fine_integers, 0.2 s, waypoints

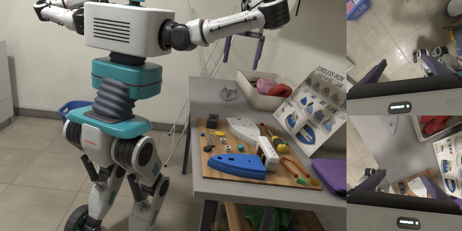R 342 -381 241, 0 3 -100, -11 -99 -3, 128. L 300 355 212, 0 0 -100, 0 -100 0, 128. Base. Camera -909 -706 451, 84 42 -36, 48 -87 10
34244,-38148,24067,-31101,1734,-43,12800,30024,35546,21204,31415,2,-2,12800,0,0,0

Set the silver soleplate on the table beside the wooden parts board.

34245,-38841,23729,-30560,3789,-153,12800,30032,35555,21200,31415,3,1,12800,0,-1,-2
